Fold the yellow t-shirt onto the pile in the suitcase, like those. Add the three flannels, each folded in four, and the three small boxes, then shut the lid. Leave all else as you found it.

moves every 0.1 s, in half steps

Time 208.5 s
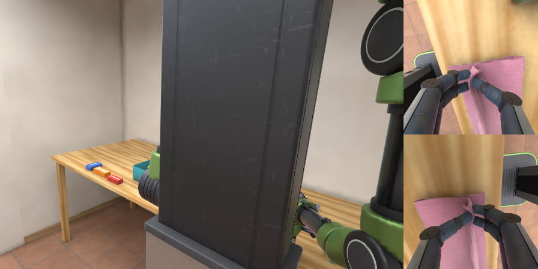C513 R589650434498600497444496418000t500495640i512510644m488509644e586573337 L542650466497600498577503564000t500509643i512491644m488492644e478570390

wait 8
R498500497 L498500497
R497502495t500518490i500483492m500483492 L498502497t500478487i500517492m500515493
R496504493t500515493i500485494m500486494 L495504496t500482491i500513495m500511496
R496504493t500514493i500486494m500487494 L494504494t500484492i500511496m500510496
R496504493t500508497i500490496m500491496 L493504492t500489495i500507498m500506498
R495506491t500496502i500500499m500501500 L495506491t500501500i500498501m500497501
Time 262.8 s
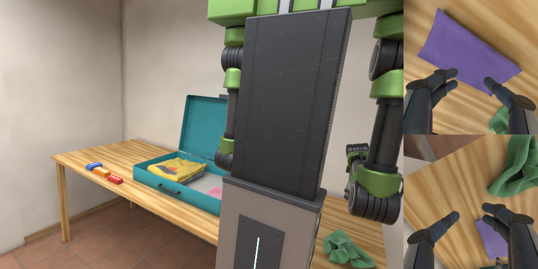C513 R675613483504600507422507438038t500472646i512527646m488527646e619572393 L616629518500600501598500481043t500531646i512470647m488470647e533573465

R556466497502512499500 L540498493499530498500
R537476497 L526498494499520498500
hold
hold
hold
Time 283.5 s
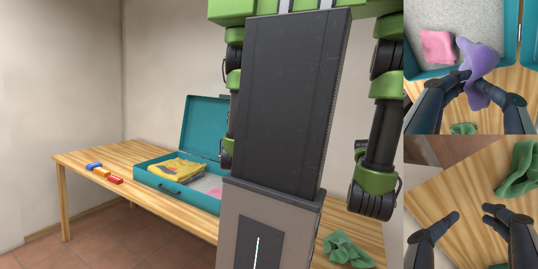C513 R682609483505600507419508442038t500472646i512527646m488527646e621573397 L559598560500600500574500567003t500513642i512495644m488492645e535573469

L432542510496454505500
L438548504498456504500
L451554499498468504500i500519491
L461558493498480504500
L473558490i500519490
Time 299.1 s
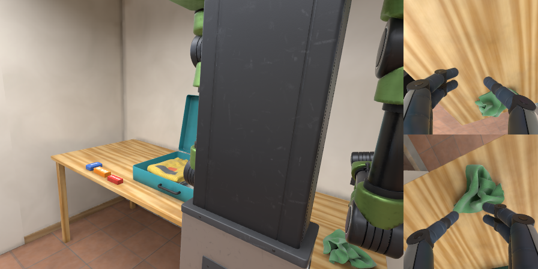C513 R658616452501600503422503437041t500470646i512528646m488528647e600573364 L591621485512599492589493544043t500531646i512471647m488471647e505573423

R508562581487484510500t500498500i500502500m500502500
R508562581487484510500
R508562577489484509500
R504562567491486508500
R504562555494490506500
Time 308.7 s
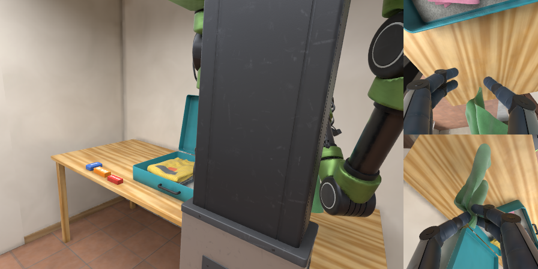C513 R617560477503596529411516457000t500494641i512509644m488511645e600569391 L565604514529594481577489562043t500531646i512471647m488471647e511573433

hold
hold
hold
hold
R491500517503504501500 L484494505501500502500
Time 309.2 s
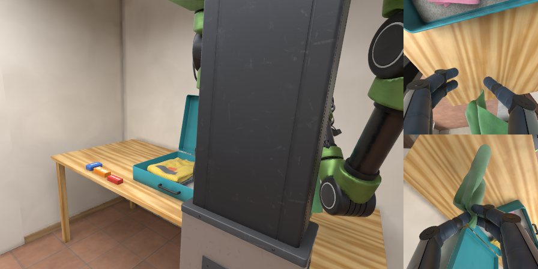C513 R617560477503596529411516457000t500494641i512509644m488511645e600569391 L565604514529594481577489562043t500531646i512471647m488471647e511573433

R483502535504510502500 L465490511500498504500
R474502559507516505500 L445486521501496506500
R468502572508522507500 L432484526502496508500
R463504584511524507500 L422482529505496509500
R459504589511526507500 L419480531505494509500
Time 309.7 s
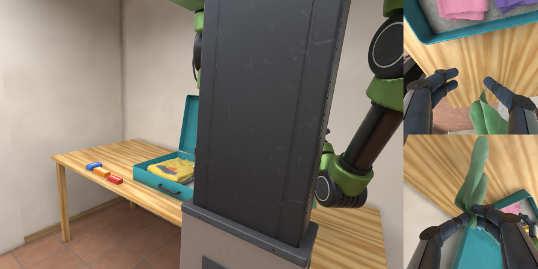C513 R613561488503595532407514467000t500494641i512509644m488511645e598567398 L555602518526595483577491564043t500531646i512471647m488471647e511573435

R458508591511526507500 L420480530505494509500
R457510590511526507500 L425480530503494510500t500499500i500501500m500501500
R458516587510524508500 L434484529502496508500
R459520584510522508500 L440486528502496508500
R458524582508522509500 L447488529501496506500
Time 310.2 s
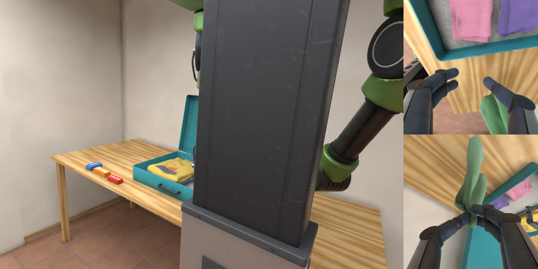C513 R605564506504593538402511485000t500494641i512509644m488511645e594561410 L541599525521597486575493566042t500530646i512471647m488471647e510572439

R459526580506520510500 L452490528501496506500
R459528577506520510500 L455490526503496505500
R461530572506520510500 L457490525503494505500
R465532562506520510500 L462490522
R473534548505518509500 L466492522502496503500
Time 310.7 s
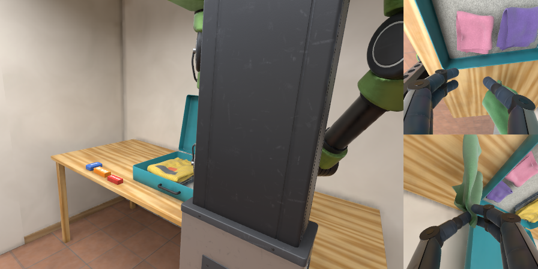C513 R597570522504591540400505499000t500494641i512509644m488511645e590554421 L532598531518597488573495569041t500530646i512472647m488471647e509572443

R482538529501514506500 L476494519
R492542510498510504500 L483494515
R500546488497508502500 L492496510
R509550472495506503500 L500498507
R514552460494506501500 L508500507501500502500
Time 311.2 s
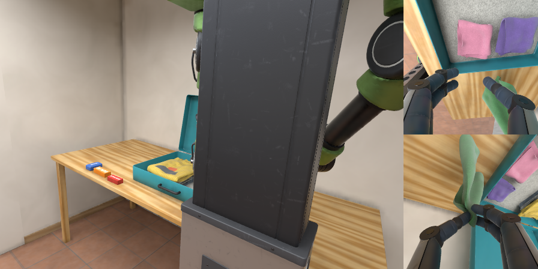C513 R595579525504592539400502506000t500494641i512509644m488511645e590553422 L528597534518598488572495569041t500530646i512472647m488471647e508571446

R518554452491504501500 L517500509
R522556446489504502500 L527500510
R524558442487502501500 L531502510501500502500
R525560439487502501500 L536504509501500502500
R525560437487502501500 L538504510
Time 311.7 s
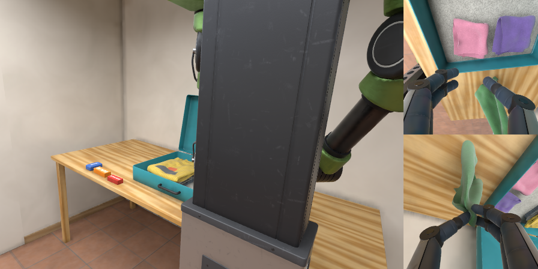C513 R599590515504595532400502509000t500494641i512509644m488511645e592558415 L533598536517598488572496569041t500530646i512472647m488471647e509571448

R524560435487502501500 L538504510501500502500
R523560433487502501500 L540502509502500503500
R525560432487502501500 L538502510
R526560434488502500500 L541502511
R526560434488502500500i500482491 L540504509503500501500
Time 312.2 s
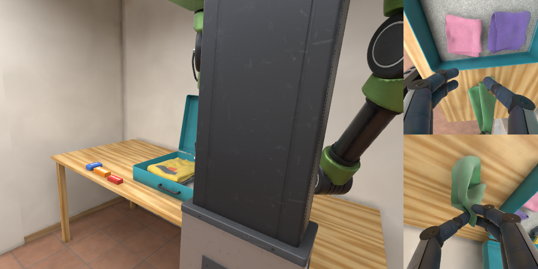C513 R604602502504597524400502510000t500494641i512509644m488511645e595563406 L540599539515598489572497569041t500530646i512472647m488471647e511570451

R524562435487502501500 L542506508503500501500
R524562435487502501500 L542508505504500502500
R525560437488502503500 L545510502
R525562437488502503500 L546512499505502504500
R525562437488500503500 L548514495505502504500
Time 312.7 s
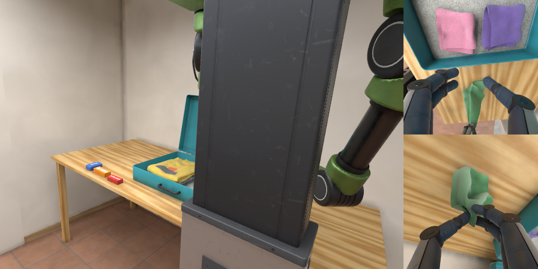C513 R608615490503599515401502511000t500494641i512509644m488511645e597567397 L549601540513599491572497569041t500530646i512472647m488471647e514570452

R524564438488500503500 L548514495505502504500
R524564438488500503500 L549516492503502505500
R524564438488502503500 L549516492503502505500
R524564438488502503500 L549516492505502504500
R524564438488500503500 L547516493505502504500
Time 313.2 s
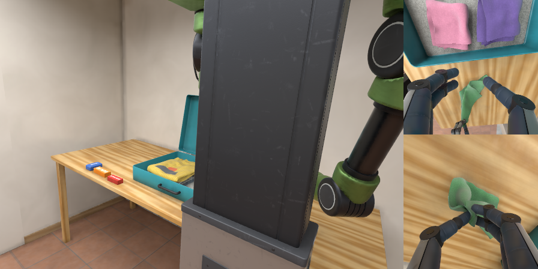C513 R613628478502600507401501511000t500494641i512509644m488511645e599570389 L558604540510599493573498568041t500530646i512472647m488471647e516570451

R524562438488500503500 L549516492505502504500
R523558440489500502500 L545518490505502504500
R522554443 L546518487506502506500
R521552444496500500500 L542520485506502506500
R520548447 L540522481505504509500
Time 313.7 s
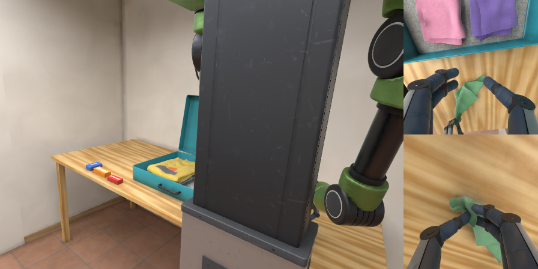C513 R617639466500600500401500511000t500494641i512509644m488511645e600572382 L567608538506600496574498567041t500530646i512472647m488471647e519570450

R519544449 L537522481505502509500
R517540453 L536520479505502509500
R514536457 L531518482506502506500
R512530465 L526516485506502506500
R508520474 L518512487
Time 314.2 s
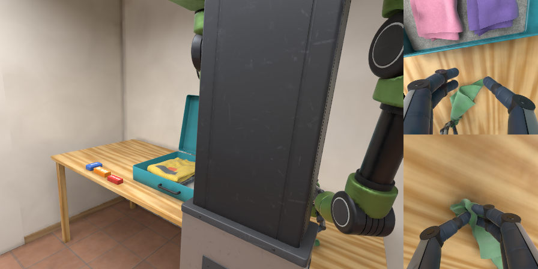C513 R620647458500600500401500511000t500494641i512510644m488511645e600573375 L574612535501600499576500565041t500530646i512472647m488471647e520570448

R505510485 L509506492
hold
hold
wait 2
R500500496t500518490i500483492m500481491
R501502495t500515493i500487494m500484494
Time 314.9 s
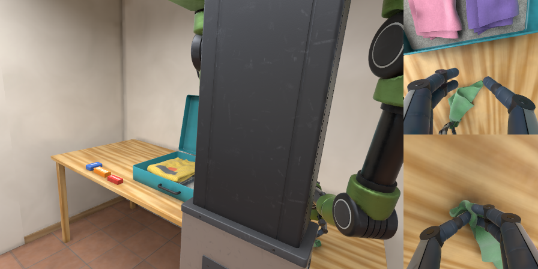C513 R621649456500600500401500511000t500494641i512510644m488511645e600573374 L575613534500600500576500565041t500530646i512472647m488471647e521570448

R501502495t500513494i500488495m500486494
R501502495t500508497i500492497m500490496
R500504493t500496502i500501500m500500499
Rt500489504i500507501m500506501
R500504493t500487503i500507501m500506501
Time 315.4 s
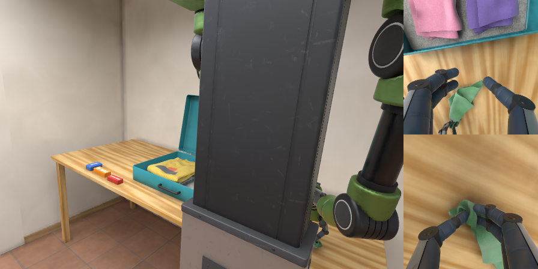C513 R621650455500600500401500511010t500487644i512514646m488514646e600573373 L575613534500600500576500565041t500530646i512472647m488471647e521570448

R501502495t500486502i500509501m500509501
R502502492t500493501i500505501m500506501
Rt500495500i500506500m500506500
R502500492t500496500i500505500m500505500
R503496494t500496500i500505500m500505500
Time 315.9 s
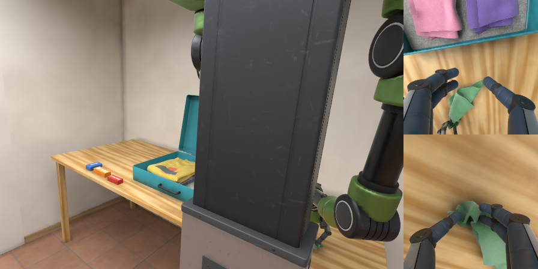C513 R622650454500600500401500511031t500475645i512523646m488523646e600573372 L575613534500600500576500565041t500530646i512472647m488471647e521570448

R503494494t500496500i500504500m500505500
R501484495500496500500i500503500
R502476496500492500500
R503464501500486500500
R502458508500482500500
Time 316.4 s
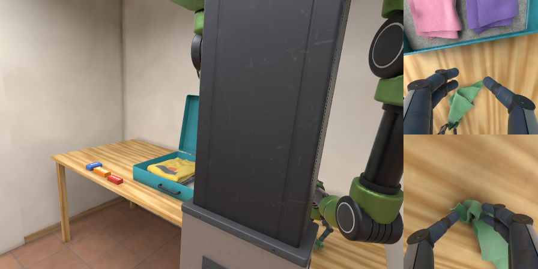C513 R622646454500600500400500506038t500472645i512527647m488527646e600573370 L575613534500600500576500565041t500530646i512472647m488471647e521570448

R503454517500472500500
R503454526500466500500
R505456536500458500500m500499500
R506458545500456500500
R504462551500454500500
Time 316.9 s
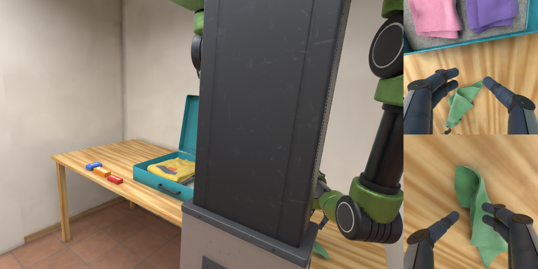C513 R623638460500600499402500482038t500472645i512527647m488526646e601573371 L575613534500600500576500565041t500530646i512472647m488471647e521570448

R503466554500454500500
R503472556502454499500t500504499i500497499m500498499
R502480559502452499500t500500501i500499500m500501500
R499492561503452501500t500503500i500498500m500498500 L499498498
R498502564501452502500t500500501i500501500m500501500
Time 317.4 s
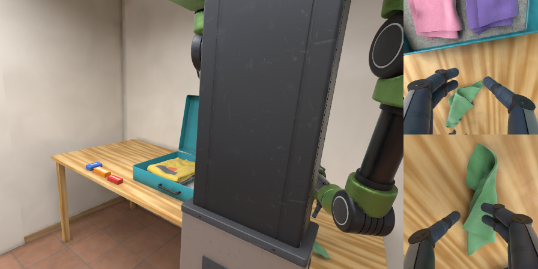C513 R624634472500600500413500451034t500474646i512525646m488525646e601572377 L575613534500600500576500565041t500530646i512472647m488471647e521570448

R494510566500454500500i500500501m500500501
R493516567502454499500t500499500
R492518565502454499500
R492518562503454501500i500499500m500499500
R493516555503460501500
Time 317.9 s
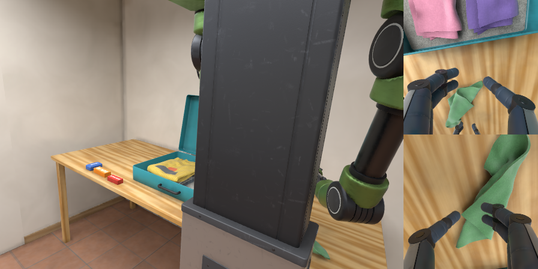C513 R622637485500600499432500427035t500473646i512525647m488526647e602571386 L575613535500600500576500565041t500530646i512472647m488471647e521570448

R495514547501468502500
R498510532
hold
hold
hold
R499498498
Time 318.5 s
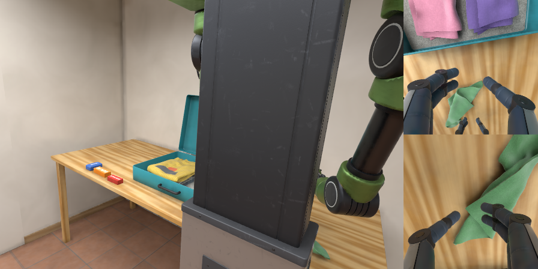C513 R622639490500600500441499420035t500473646i512525647m488526647e603569391 L575613534500600500576500565041t500530646i512472647m488471647e520570448

hold
R497500499
R496514505492508507500
R493528511485518514500
R492538518479526519500
R491542519475528521500
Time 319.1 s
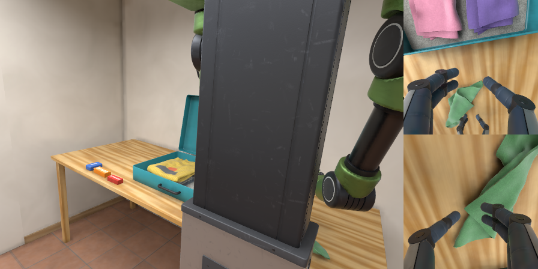C513 R621642492494600494435491424035t500473646i512525647m488525647e604567398 L575613534500600500576500565041t500530646i512472647m488471647e521570448

R492542518477528520500
R492540514479524519500
R495536507486518513500
R497530502
R499524498498504504500
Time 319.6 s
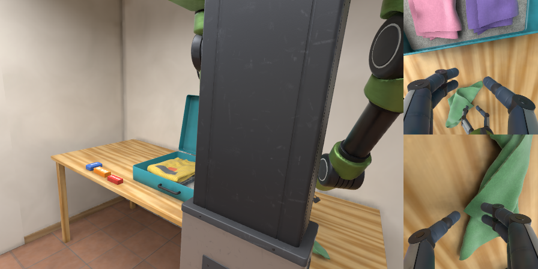C513 R620650495481597483427475437035t500473646i512525647m488525647e607559413 L575613535500600500576500565041t500530646i512472647m488471647e520570448

R499520498
R499516498
R499514498
R501510497
hold
